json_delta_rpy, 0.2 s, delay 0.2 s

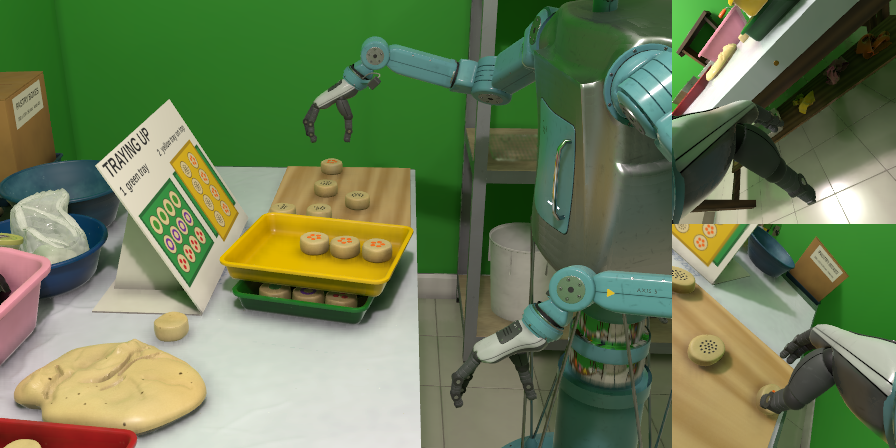R 509 -538 894, 0 1 -100, 99 -11 0, 64, tips 15 7 125, 21 86 126, 4 87 126. L 275 240 695, 0 0 -100, -100 0 0, 96, tips 15 12 123, 21 -106 124, 4 -106 125. Base. Camera 560 1309 1449, -3 -92 -39, -100 4 -1

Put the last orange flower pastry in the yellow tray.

{"right": {"position": {"x": -0.2, "y": -7.6, "z": -20.2}, "rotation": {"roll": -0.2, "pitch": 0.0, "yaw": -0.6}}}
